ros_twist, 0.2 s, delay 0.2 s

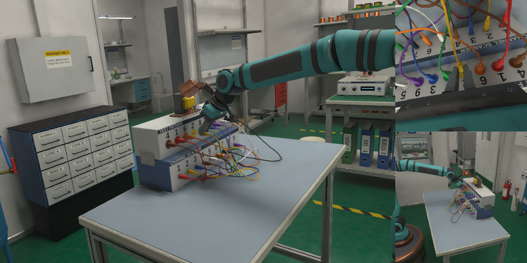R 746 -16 176, 58 8 -81, -13 99 0, 12. Camera -41 804 481, 68 -68 -26, -72 -69 -9

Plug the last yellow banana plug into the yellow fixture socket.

twist: {linear: {x: 0.000, y: 0.001, z: 0.000}, angular: {x: 0.00, y: 0.00, z: 0.00}}
gripper: {position: 0.000}
